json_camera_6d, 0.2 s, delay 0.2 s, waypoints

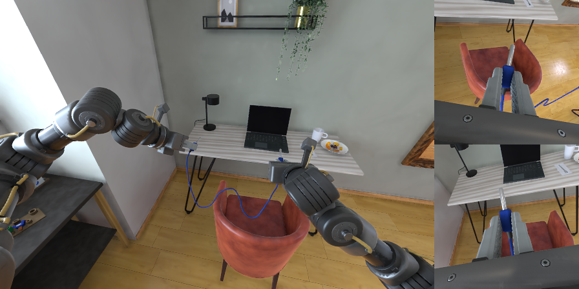R 202 59 548, 9 -16 98, 99 6 -8, 15. L -87 5 594, 57 21 79, 77 19 -61, 14. Base. Camera 844, 0 -82 -57
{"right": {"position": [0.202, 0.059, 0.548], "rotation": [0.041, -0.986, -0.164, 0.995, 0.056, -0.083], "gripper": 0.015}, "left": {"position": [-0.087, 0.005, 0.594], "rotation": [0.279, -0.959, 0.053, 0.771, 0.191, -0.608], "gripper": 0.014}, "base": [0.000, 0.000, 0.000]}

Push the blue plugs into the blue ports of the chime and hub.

{"right": {"position": [0.201, 0.058, 0.549], "rotation": [0.041, -0.986, -0.162, 0.995, 0.055, -0.083], "gripper": 0.000}, "left": {"position": [-0.089, 0.005, 0.595], "rotation": [0.281, -0.958, 0.057, 0.769, 0.189, -0.610], "gripper": 0.000}, "base": [0.000, 0.000, 0.002]}
